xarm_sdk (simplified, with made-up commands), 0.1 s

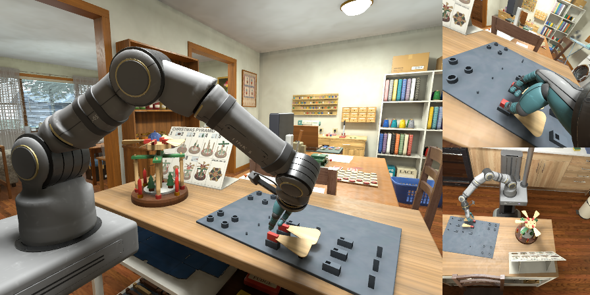R 382 -356 913, 6 42 -91, 99 -14 0, 22, tips 13 22 104, 20 56 106, 6 57 106. Base. Camera -138 -523 1190, 84 53 -16, 53 -85 0
arm.set_servo_cartesian([382.4, -356.4, 913.0, -179.9, -24.9, 81.9])
arm.set_gripper_position(233)
arm.move_thumb(13.0, 21.8, 104.1)
arm.move_index(20.1, 56.4, 105.6)
arm.move_middle(5.7, 56.7, 105.7)
base.move(0.0, 0.0, 0.0)

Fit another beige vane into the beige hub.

arm.set_servo_cartesian([382.7, -356.0, 902.8, -180.3, -24.6, 81.6])
arm.set_gripper_position(234)
arm.move_thumb(13.1, 21.8, 104.1)
arm.move_index(20.1, 56.5, 105.6)
arm.move_middle(5.7, 56.8, 105.8)
